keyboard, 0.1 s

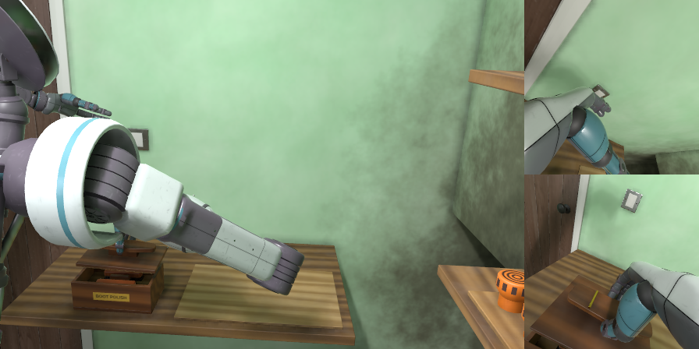R -407 621 1282, -19 98 8, 5 -8 100, 46, tips 21 23 153, 30 89 155, 6 91 155. L -529 253 1499, 98 20 -2, 5 -34 -94, 119, tips 21 14 152, 30 -130 154, 6 -130 154. Camera 811, 1 29 96, 100 -3 0

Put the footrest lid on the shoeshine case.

R> a4 f6 s3 x15
